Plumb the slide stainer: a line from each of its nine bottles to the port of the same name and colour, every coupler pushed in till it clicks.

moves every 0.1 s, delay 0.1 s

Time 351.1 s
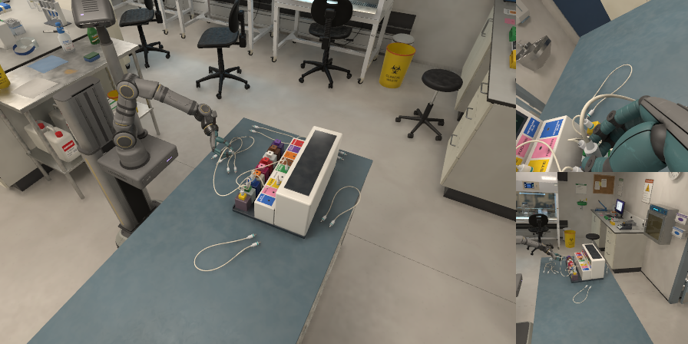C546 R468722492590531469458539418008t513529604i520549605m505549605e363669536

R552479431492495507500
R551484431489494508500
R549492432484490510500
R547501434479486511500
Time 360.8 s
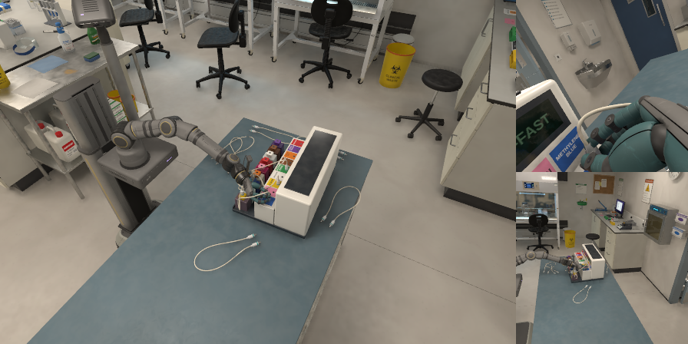C546 R505741447592531477477499403009t514529604i520547605m504553604e401710520

R497497498t499490501i499517499m502508501
R493495501t500496500i498511498m501503500
R487493503m501500500
R477491505m500499500
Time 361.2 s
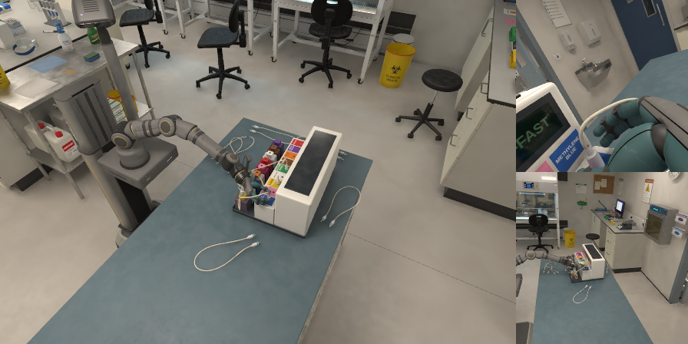C546 R504740447592531477476500403036t513516604i519566604m505563605e400709521

R471489506i500501500e494479535
R471489506i501499501e494483535
R475491504i501497501
R484493502i501496501
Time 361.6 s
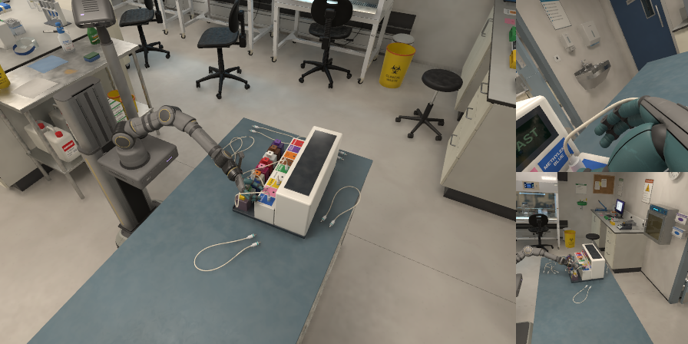C546 R497738449592531478477500403036t513516604i519568604m505562605e399703530

Ri501496501
Ri501497501
hold
Ri500498500
hold
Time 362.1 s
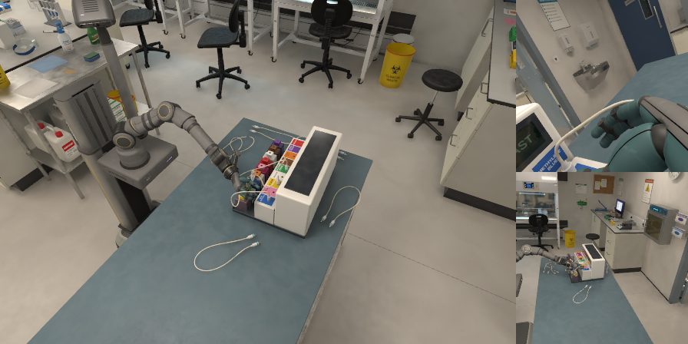C546 R493736449592531477476500403033t513516604i520562606m505562605e398701534

R497499501t500497500i500504500m500504500
R492498503i500505500
R483494508501500502500t500497500i500505500
R470489513501500503500i500503499
R458485518501501504500
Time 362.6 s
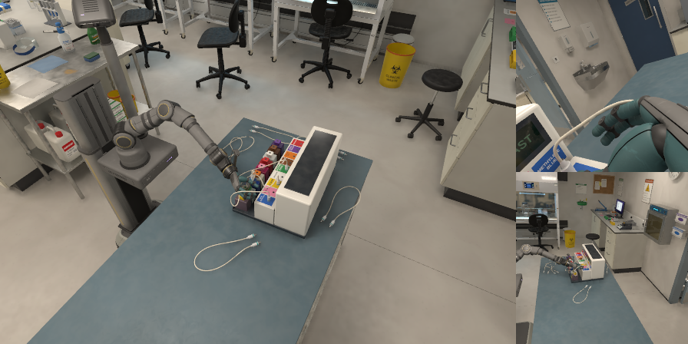C546 R491736450592531478476500403039t513514604i520566606m505566605e397699535

R449483523501501505500
R445483526502500506500i499501500
R444483527502500506500i500500501e451457519
R447483524502500507500i500499500e452464518
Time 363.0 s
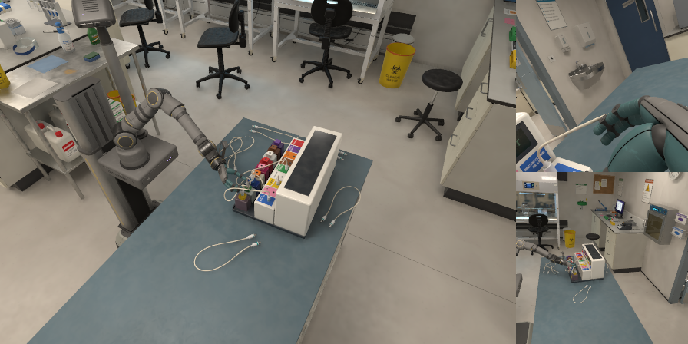C546 R477731457590536477476500403041t513513604i520567605m505566605e386685541

R454485521502500508500i500498500
R461487517503500509500
R467488514503500509500
R471488513503500508500
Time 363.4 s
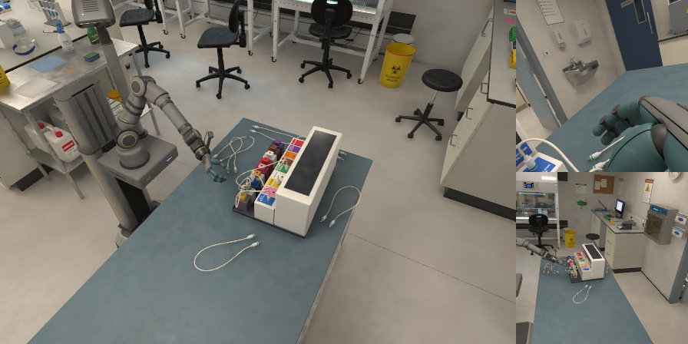C546 R463726464588542478476500403040t513513604i520566605m505566605e371675546

R473488513502500508500
R474489512502500508500e450478468
R475492511502500509500e455484470
R475494509502501510500e466491488
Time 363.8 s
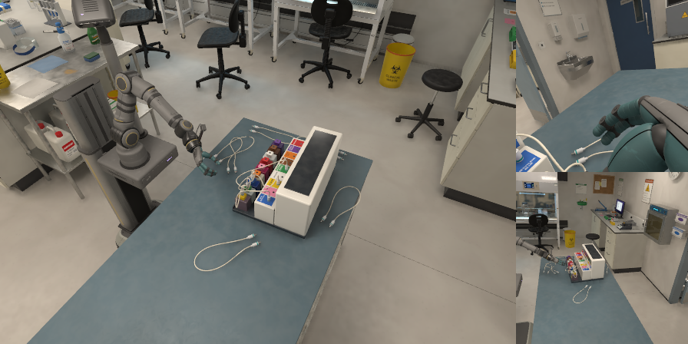C546 R452722469583551479476500403040t513513604i520565605m505566605e357668543

R475491508500501511500e477498511
R475483503496503511500
R479472493488505512500
R484464481480508513500
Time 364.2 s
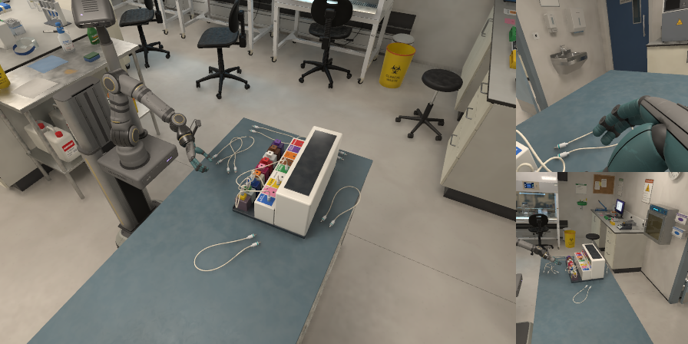C546 R443719472577561479475497403040t513513604i520565605m505566605e348666543

R493457471473510514500
R499451468468512514500
R504445471465512514500e520501488
R507440477464512514500e526505499
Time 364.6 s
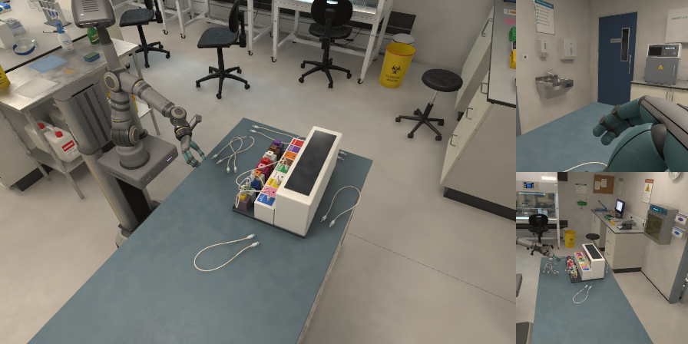C546 R439707464564563456468470410040t513513604i520565605m505566605e350667545

R511438486464512515500e535512515
R516440495465512516500e543520526
R523445505467513519500e548526529
R530455512470513521500
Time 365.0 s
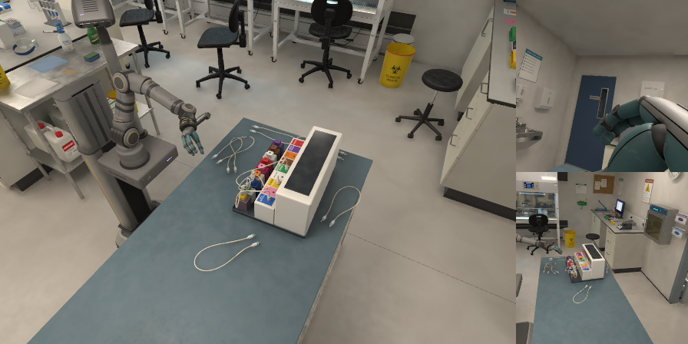C546 R441687457547549426466433434040t513513604i520565605m505566605e359670547

R537468518475514524500
R541487520483515525500
R543510518494515526500
R539530513507514525500
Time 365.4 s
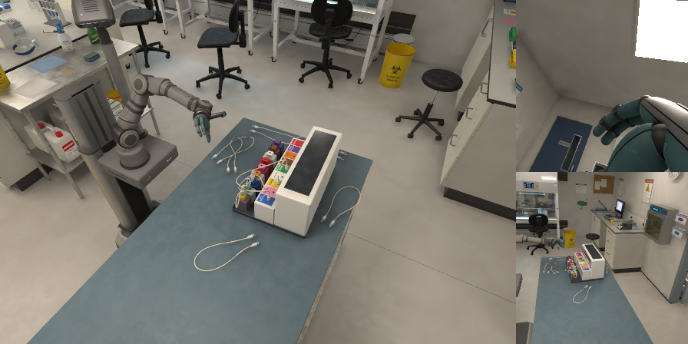C546 R451674462524533409478410462040t513513604i520565605m505566605e375679553

R532545507518512524500
R524550504527509521500
R517550503533505518500
R512544506537501514500
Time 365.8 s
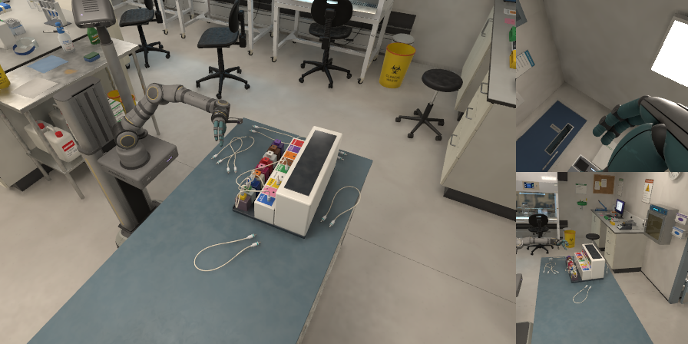C546 R461686466500547412496412453040t513513604i520565605m505566605e387688548

R508536510538497512500
R506527516539493509500
R506518521538490507500
R505509525538486505500
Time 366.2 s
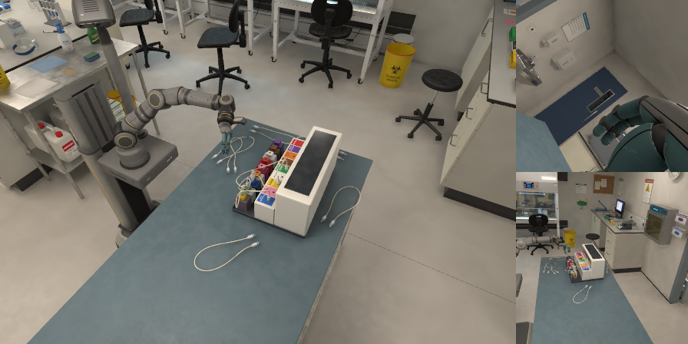C546 R465700469490578438508438422040t513513604i520565605m505566605e389688540

R505499530536483503500e489487474
R503490533534480501500e487485473
R502480535532479499500e486487474
R500476533527479498500e487489478
